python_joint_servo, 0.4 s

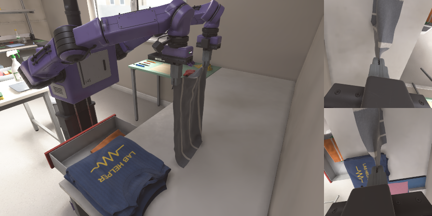R joints 121 4 70 45 -13 -125 -1, 598 -59 1173, 0 0 -100, 99 -12 0, 3. L joints 123 15 58 43 -10 -124 -32, 630 201 1172, 0 0 -100, -99 12 0, 3. Torso joints 749. Base. Camera 843 -617 1416, -41 76 -50, 88 48 0
right.servo_j([2.107, 0.073, 1.223, 0.778, -0.222, -2.186, -0.014])
right.gripper.move(0.003)
left.servo_j([2.152, 0.269, 1.006, 0.753, -0.166, -2.162, -0.564])
left.gripper.move(0.003)
torso.move(0.749)
base.move(0.000, 0.000, 0.000)

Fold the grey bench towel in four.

right.servo_j([2.108, 0.072, 1.217, 0.777, -0.219, -2.183, -0.018])
right.gripper.move(0.000)
left.servo_j([2.150, 0.269, 1.008, 0.752, -0.169, -2.161, -0.565])
left.gripper.move(0.001)
torso.move(0.797)
